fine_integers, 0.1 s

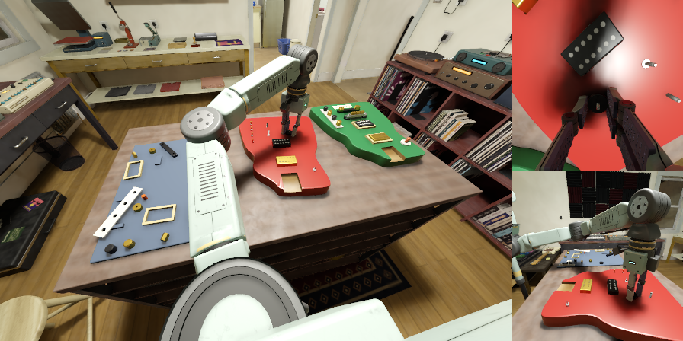R 763 -290 64, 0 0 -100, 77 63 0, 26. Base. Head -14 48. Camera 232 -19 466, 65 -16 -74, -24 -97 0
76288,-28953,6409,-13420,-28382,34,2641,0,0,0,-2426,8379

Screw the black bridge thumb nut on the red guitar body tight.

76311,-28857,6509,-13296,-28440,34,3660,2,0,-1,-2415,8379
